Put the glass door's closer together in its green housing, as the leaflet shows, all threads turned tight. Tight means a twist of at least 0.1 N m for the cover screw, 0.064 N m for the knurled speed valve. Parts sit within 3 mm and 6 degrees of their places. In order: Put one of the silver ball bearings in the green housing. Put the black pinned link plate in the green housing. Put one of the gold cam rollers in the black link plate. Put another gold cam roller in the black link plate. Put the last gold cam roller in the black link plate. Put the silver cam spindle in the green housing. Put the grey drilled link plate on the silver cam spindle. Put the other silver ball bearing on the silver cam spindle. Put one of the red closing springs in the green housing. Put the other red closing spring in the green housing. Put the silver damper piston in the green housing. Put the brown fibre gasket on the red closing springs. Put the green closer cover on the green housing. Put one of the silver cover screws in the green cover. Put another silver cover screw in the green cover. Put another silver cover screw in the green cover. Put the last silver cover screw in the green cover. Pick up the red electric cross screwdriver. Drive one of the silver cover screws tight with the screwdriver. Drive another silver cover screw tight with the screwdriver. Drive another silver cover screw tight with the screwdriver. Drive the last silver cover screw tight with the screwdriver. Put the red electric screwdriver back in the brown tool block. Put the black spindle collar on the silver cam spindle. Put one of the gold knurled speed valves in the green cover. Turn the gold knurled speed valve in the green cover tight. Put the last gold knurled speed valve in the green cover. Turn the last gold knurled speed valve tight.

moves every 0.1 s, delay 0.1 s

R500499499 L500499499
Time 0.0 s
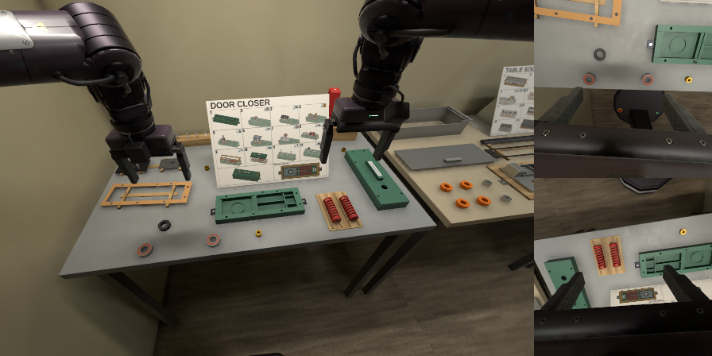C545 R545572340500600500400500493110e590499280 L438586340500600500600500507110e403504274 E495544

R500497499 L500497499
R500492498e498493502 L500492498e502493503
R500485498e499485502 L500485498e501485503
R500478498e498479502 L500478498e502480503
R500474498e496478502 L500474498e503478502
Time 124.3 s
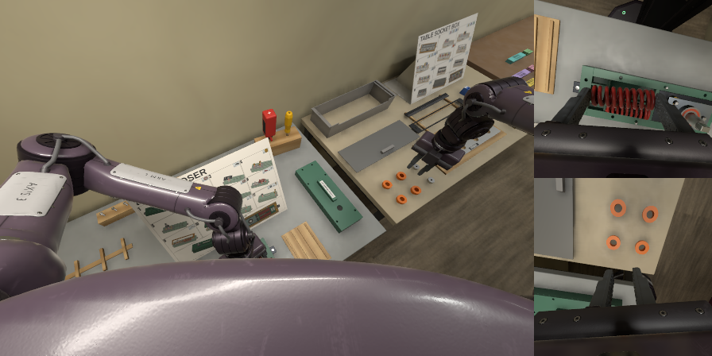C560 R622648344500600500570501429026e620547275 L486667271512598483418500443090e410573301 E500560

L492520497500504500500
L497514498500502500500
hold
L499499499
hold
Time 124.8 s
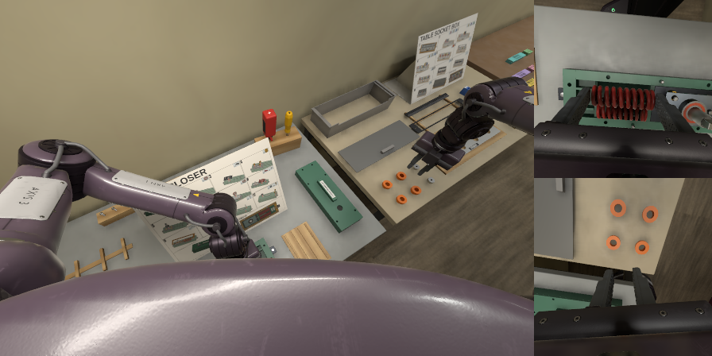C560 R622648344500600500570501429026e620547275 L482674270510598482413500451090e409575299 E500560

L499500499
L498506499
L498512498500499500500
L498511498
L499506499e503500502
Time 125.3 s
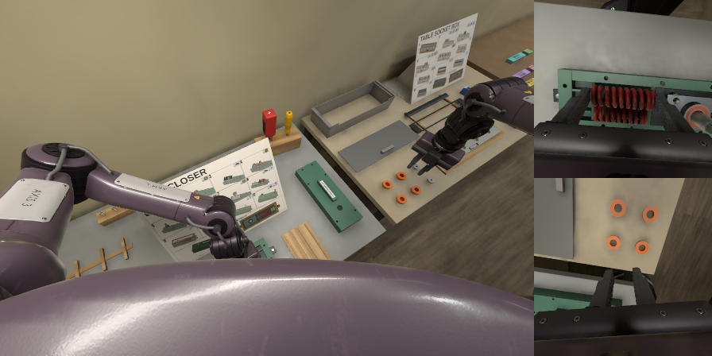C560 R622648344500600500570501429026e620547275 L482677270510598482413500450090e409577299 E500560

L499504499
L499505500
L499508500
L499510499
hold
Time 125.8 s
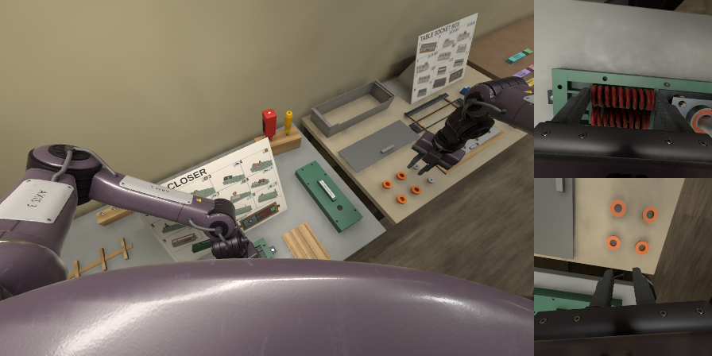C560 R622647344500600500570501429026e620547275 L482681270510598482413500450090e410578299 E500560

L499501499
hold
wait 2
L499500499500500500510
L499500499500500500508
hold
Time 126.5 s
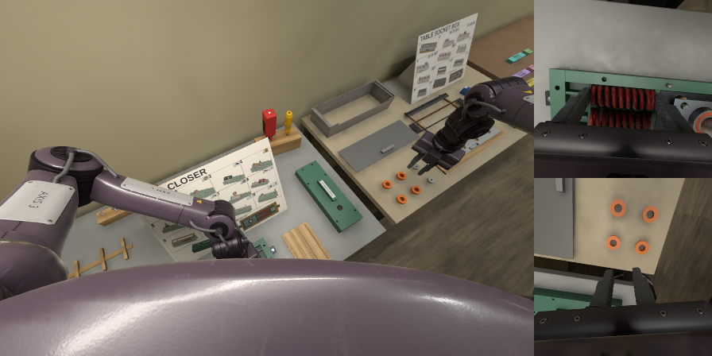C560 R622647344500600500570501429026e620547275 L482682270511598482413500450090e410579298 E500560

hold
hold
hold
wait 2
L500490499
L500479499
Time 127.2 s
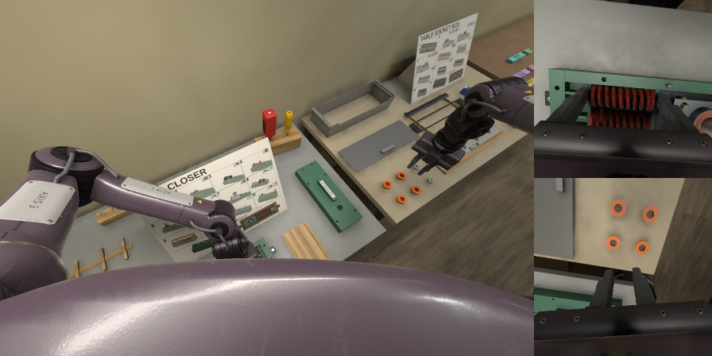C560 R622647344500600500570501429026e620547275 L482682270510598482413500450098e410579298 E500560

L499468502500499500500
L498461507499497499460
L496460518497492498460
L495461528495488497460
L495463534495486496500e478472494
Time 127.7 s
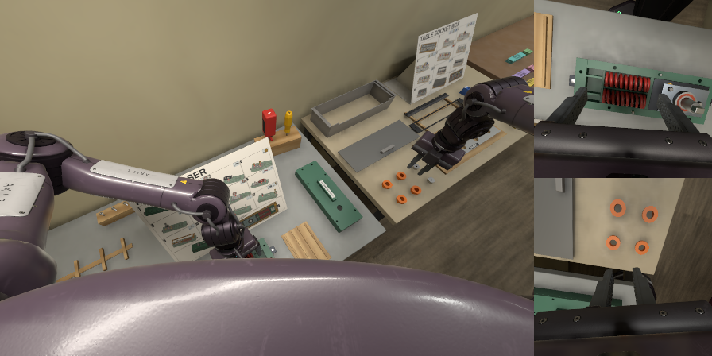C560 R622647344499600500570501429026e619547275 L481663276514597480418500443095e404570299 E500560

L495464537495485496460
L495464537495485496473
L495464537495484495500
L496464537495484494500
L495464537496485494500
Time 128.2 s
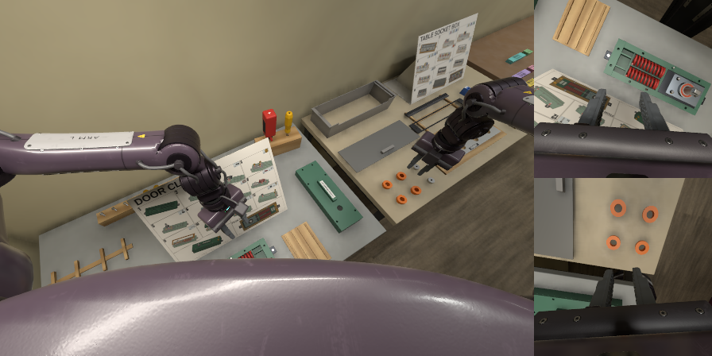C560 R622648343500600500570501429026e620547275 L479643297529593478438500421046e392557294 E500560

L495464538497485495500
L496464538497485494500
L496464537497485494500
L495465538497485494500e496488497
Re498501503 L495472540498484493500e497491499
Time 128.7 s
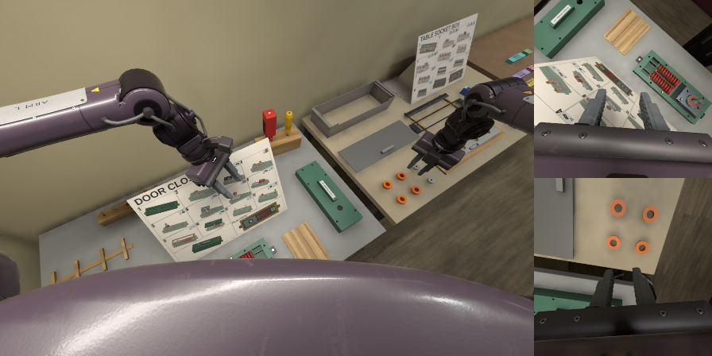C560 R622647343500600500570501429026e620547275 L478622318545588482464500407046e386550289 E500560

L495480541499484493500
L494489541499484493500
L493497542499483493500
L494499543500483492500
L495500543500483492500
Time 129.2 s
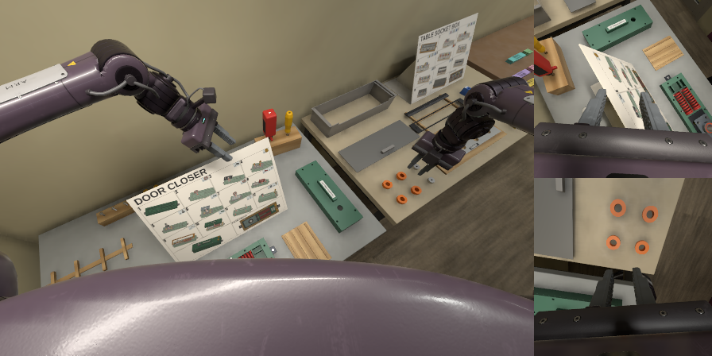C560 R622647343500600500570501429026e620547275 L475615342559580496494500400046e385549287 E500560

L495501541501484493500
L494506537502485494500
L495519528502488495500e505509505
L496534520501492497500e508513505
L497544514501494498500
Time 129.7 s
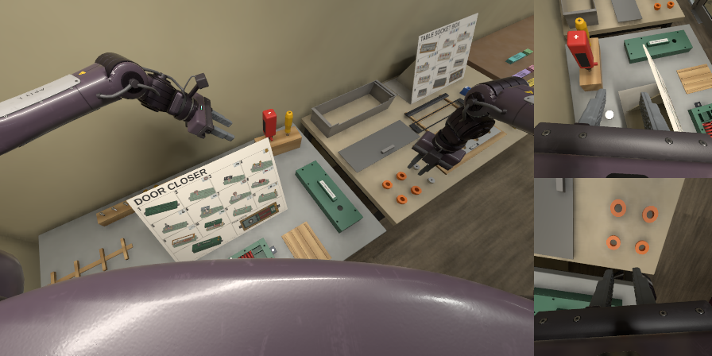C560 R622647343500600501570501429026e620547275 L473621363567573514521500402046e387554288 E500560

L498549510501496498500
L499550506501497498500
L498552504501497499500
L498552501
L499552499
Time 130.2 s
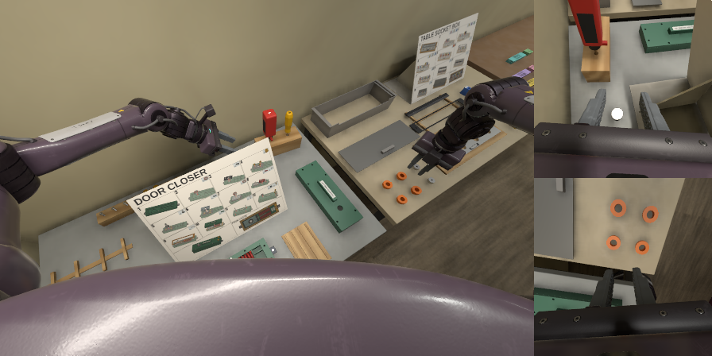C560 R622647343500600500570501429026e620547275 L472649368568571519527500404046e393567291 E500560

L500551498
L499550498
L499541498
L499529498
L499514499
